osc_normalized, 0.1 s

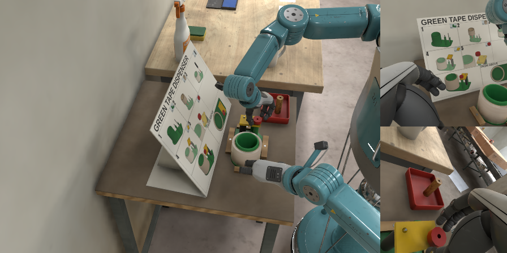R 457 -95 106, 0 0 -100, -83 -56 0, 37, tips 15 21 124, 24 73 125, 6 72 125. L 474 163 178, -12 -60 -79, -98 20 0, 84, tips 15 3 124, 21 -96 125, 4 -96 125. Base. Camera 653 776 989, 2 -69 -72, -100 0 -3

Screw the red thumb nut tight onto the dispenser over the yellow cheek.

[0.000, 0.000, 0.000, 0.000, 0.000, 0.000, 0.39, 0.000, 0.013, 0.000, 0.000, -0.013, 0.000, 0.000, -0.013, 0.000, 0.000, 0.000, 0.000, 0.000, 0.000, 0.000, -0.76, 0.000, 0.000, 0.000, 0.000, 0.000, 0.000, 0.000, 0.000, 0.000, 0.000, 0.000, 0.000]
